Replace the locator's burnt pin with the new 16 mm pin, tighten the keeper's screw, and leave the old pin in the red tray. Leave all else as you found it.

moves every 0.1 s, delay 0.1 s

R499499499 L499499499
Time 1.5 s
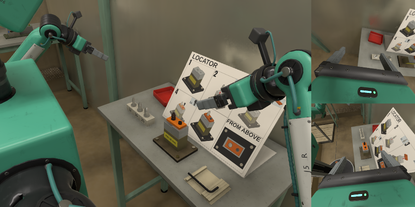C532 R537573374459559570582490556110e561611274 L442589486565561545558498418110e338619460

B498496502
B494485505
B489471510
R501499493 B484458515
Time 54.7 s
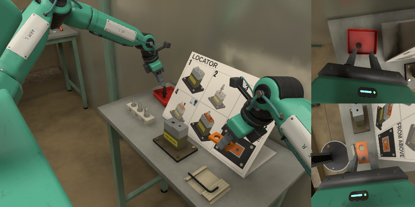C532 R547610374474590534580500561034e580587267 L503625487534593516542500409043e414532436

L471488458500480501503e475472487
L470489457500480501500e476474486
L471489458500480500503e477477486
L470489458500479499500e476480486
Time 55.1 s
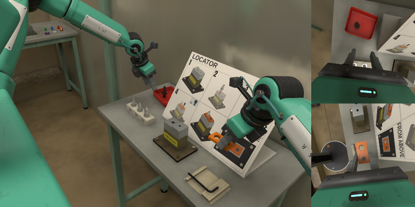C532 R547610374474590534580500561034e580587267 L492621472528593524564501423049e403519430

L470491459500480499500e476487489
L476499467500484500500e483496496
L484508478501489500500e492505504
L492515488500494500500e497513510
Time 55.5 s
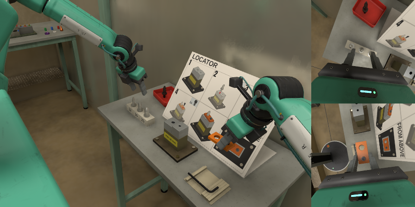C532 R547610374474590534580500561034e580587267 L482620458524592531580500440049e394516427

L497516495500498500504e498518513
L499509499e500514510
L499502499500500500497e501506505
hold
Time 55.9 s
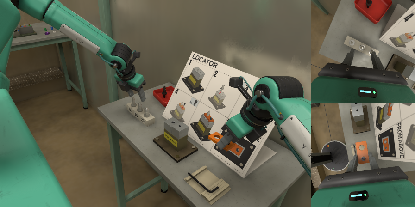C532 R547610374474591534580500561034e580587267 L482625457523592532581500442050e393521430

hold
hold
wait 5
L499498500
hold
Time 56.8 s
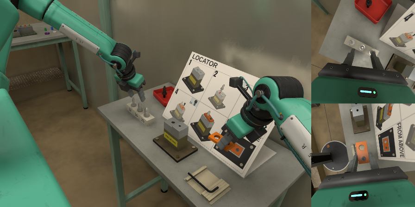C532 R547610374474590534580500561034e580587267 L482625457523592531581500441050e393521430

hold
hold
L501503501500500500495e504507504
L502509503500500500486e504513509
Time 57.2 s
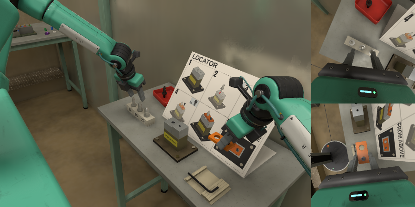C532 R547610374474590534580500561034e580587267 L482625458523592531581500442045e393522431

L503516506e504520513
L504519507e505524515
L502519506e508519511
L501514503e508509506
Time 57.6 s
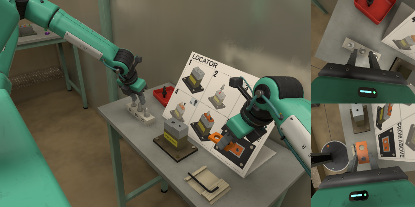C532 R547610374474591534580500561034e580587267 L483633461523592531581500442036e394530436

L501511500501500500500e509507504
L501509499501500500503
L500508500
L500507500
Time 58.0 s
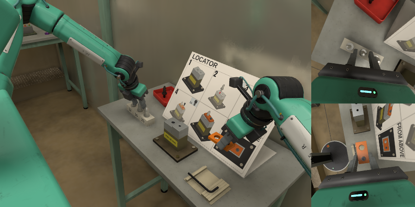C532 R547610374474590534580500561034e580587267 L484638462523592532581500442039e396532437

L500504500500500500495
hold
hold
L499498498500500500466
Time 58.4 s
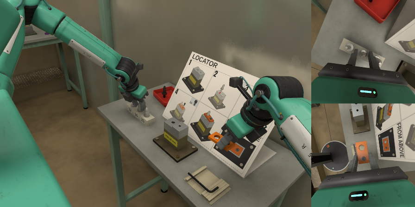C532 R547610374474590534580500561034e580587267 L484639462523592532581500442034e397532437

hold
hold
L500499499
L500498499
L500495499
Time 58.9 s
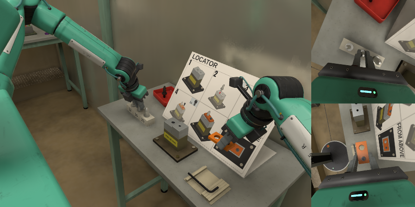C532 R547610374474590534580500561034e580587267 L484639462522592532581500442015e397532437

L500490499
L499485499
L499482498
L500479499
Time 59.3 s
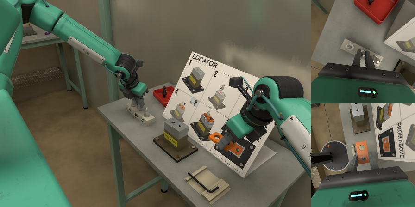C532 R547610374474590534580500561034e580587267 L484633461523592531581500442015e394530436

L500478499
L500480499
L499483499
L499490499
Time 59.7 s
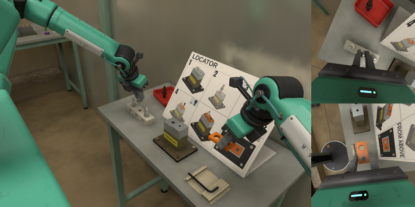C532 R547610374474590534580500561034e580587267 L484626462523592532581500442015e391528434

hold
L500498499
hold
hold
hold
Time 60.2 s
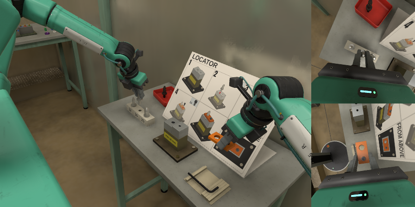C532 R547610374474590534580500561034e580587267 L484625462523592532581500442015e391527434

L501497495
L504493491500502500500
L509488484500504500500
L512483477500505500500
L516478469500507500500e509491496
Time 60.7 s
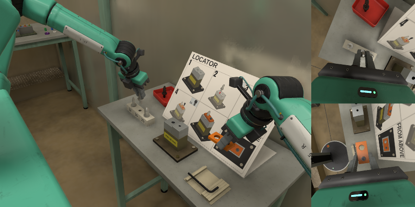C532 R547610374474591534580500561034e580587267 L486622457524592531579500439015e393525433

L520475464500509500500e506499500
L522475461500510500500e510499500
L522478460499510500500e513500501
L524482458499510500500e517501502
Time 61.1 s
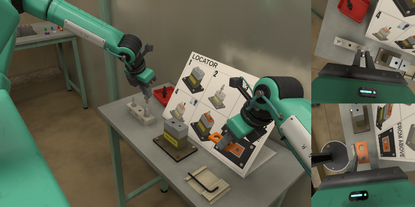C532 R547610374474591534580500561034e580587267 L495612443527592528571501429015e396523432

L523488457500510500500e522501501
L524493456500511499500e525505503
L524496456500511499500e528503502
L522500460500509499500e530500499
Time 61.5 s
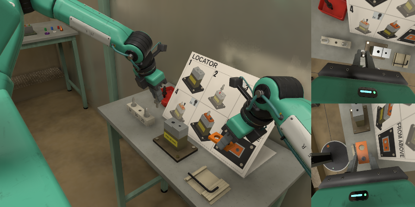C532 R547610374474590534580500561034e580587267 L505608424531592523559500419015e405524433

L518503466500508499500e527504500
L510507479e517511505
L503509493e508513507
L499506500e503510505
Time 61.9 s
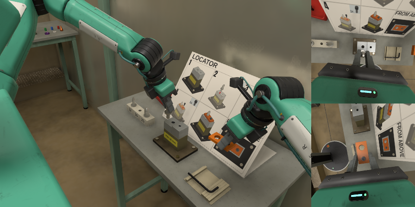C532 R547610374474590534580500561034e580587267 L512611413533592520551500414015e413526434

hold
hold
hold
hold
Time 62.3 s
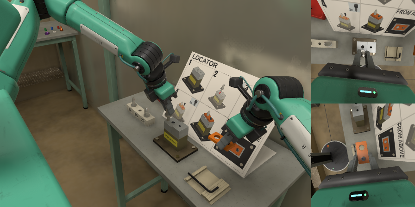C532 R547610374474590534580500561034e580587267 L512612413534592520551500414015e412527434

hold
L499499499
hold
L501499500
L505500503
L509502506
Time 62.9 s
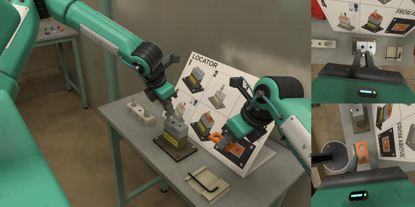C532 R547610374474590534580500561034e580587267 L513612414534592520551500414015e413527434

L511503507
L509504506
L504505503
L500505500
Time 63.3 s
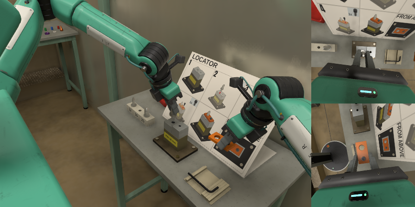C532 R547610374474590534580500561034e580587267 L517614417533592520551500414015e416528434

L499506498
L499507498
L499508499
L499509499
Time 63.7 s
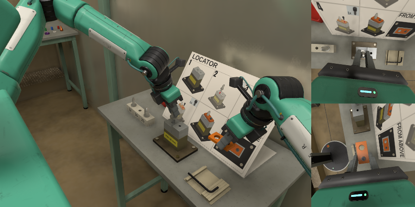C532 R547610374474590534580500561034e580587267 L517617416534592520551500414015e418529435

L499510499
L499509499
L499506499
L499503499
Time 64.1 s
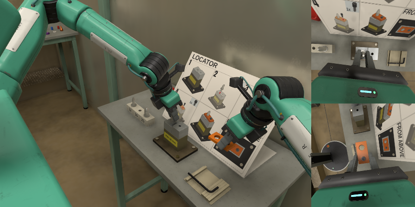C532 R547610374474590534580500561034e580587267 L517621416534592520551500414015e419531435

hold
L499502499
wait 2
L499501499
L499500499500500501521
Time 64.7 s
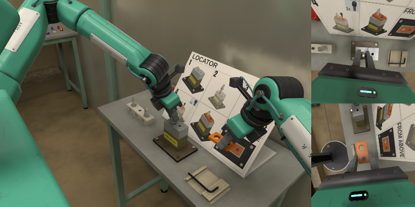C532 R547610374474590534580500561034e580587267 L517621416534592520551500414015e419531435

hold
hold
hold
L499498499
L499493499e498503503
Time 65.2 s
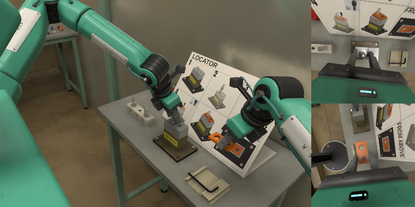C532 R547610374474590534580500561034e580587267 L517622416533592520551500414036e420531435

L499487499e495500502
L498479499
L496473498500501500506
L485475496500505500500
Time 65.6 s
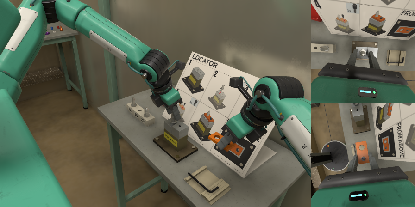C532 R547610374474590534580500561034e580587267 L516615416533592520551500414036e416528434

R498498500 L472482495499509500515
R495498504 L458491495499513500500
R491498509 L449497494499517500509e442520510
R485499518 L445500493500519499500e436528509
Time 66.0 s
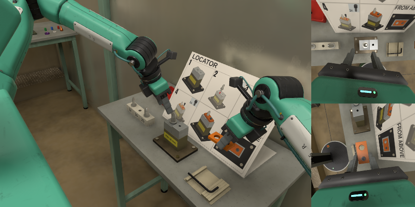C532 R546610375474590534580500561034e580587269 L503609414536592514538500407060e396531437

R480499526 L445500493500519499510e434533505
R476498532 L445500493500519499500e433538500
R474498534 L446500493500519499507e433547496
R472498535 L452500493500517499500
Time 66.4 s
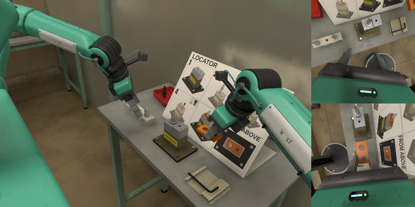C532 R537610387474591533579501561034e576586284 L480610412540591504510500401078e366548437

R473498534 L460500493500514499500
R474498534 L472499494500510499500
R475498533 L483499497500506500500
R476500532501500500500 L492500498
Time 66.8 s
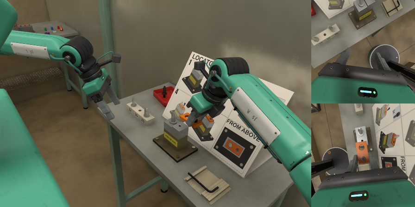C532 R524610404474591533580501561034e569584300 L464610410542591496492500400078e351564433

R478502528 L498499498500501500505
R487508515 L500499499
R495514504
R500516499501500500500 L500499498500499500497
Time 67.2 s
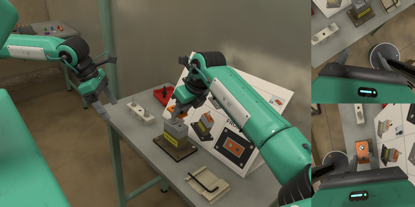C532 R518613412474591533579500561034e565585307 L464610410542591496491500400083e350565433

R500514498
R499512498
R499511498
R499508498
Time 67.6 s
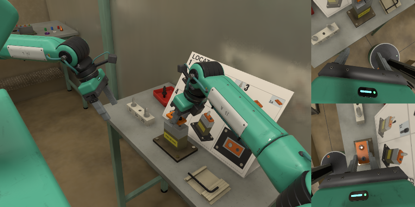C532 R518619412474590534579500561034e565588307 L464610410542591496491500400083e350565433

R500506498
R500506499
R499505499
hold
